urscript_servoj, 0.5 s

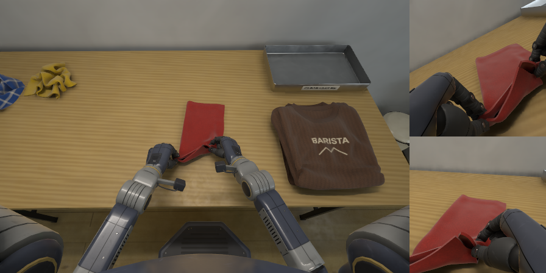R joints -20 -19 -2 102 7 -22 35, 410 -21 836, 25 59 -77, 97 -15 20, 0, tips 14 52 123, 16 66 125, 6 46 64, -10 43 56, -22 42 51. L joints -21 -29 2 111 -8 -26 28, 382 103 835, 30 -26 -92, -95 0 -31, 0, tips 15 -36 125, 22 -51 126, 7 -49 126, -12 -47 122, -28 -49 109. Torso joints 639. Base. Head 0 60. Camera 97 0 1483, 50 0 -87, 0 -100 0
servoj([-0.3571, -0.3330, -0.0334, 1.7756, 0.1271, -0.3918, 0.6128]) # right
rq_move(255) # right
set_thumb([0.014, 0.052, 0.123]) # right
set_index([0.016, 0.066, 0.125]) # right
set_middle([0.006, 0.046, 0.064]) # right
set_ring([-0.010, 0.043, 0.056]) # right
set_little([-0.022, 0.042, 0.051]) # right
servoj([-0.3621, -0.5016, 0.0366, 1.9387, -0.1456, -0.4471, 0.4870]) # left
rq_move(255) # left
set_thumb([0.015, -0.036, 0.125]) # left
set_index([0.022, -0.051, 0.126]) # left
set_middle([0.007, -0.049, 0.126]) # left
set_ring([-0.012, -0.047, 0.122]) # left
set_little([-0.028, -0.049, 0.109]) # left
set_torso([0.639])
set_base([0.000, 0.000, 0.0000])
set_head([0.0002, 1.0504])

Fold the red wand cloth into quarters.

servoj([-0.4575, -0.3383, 0.0695, 1.7788, 0.2610, -0.4082, 0.5019]) # right
set_thumb([0.021, 0.084, 0.103]) # right
set_index([0.022, 0.031, 0.108]) # right
set_middle([0.006, 0.045, 0.063]) # right
set_little([-0.021, 0.042, 0.051]) # right
servoj([-0.3614, -0.5069, 0.0380, 1.9382, -0.1416, -0.4455, 0.4821]) # left
set_thumb([0.021, -0.077, 0.103]) # left
set_index([0.018, -0.027, 0.114]) # left
set_middle([0.005, -0.036, 0.119]) # left
set_base([0.000, 0.000, -0.0002])
set_head([-0.0014, 1.0505])
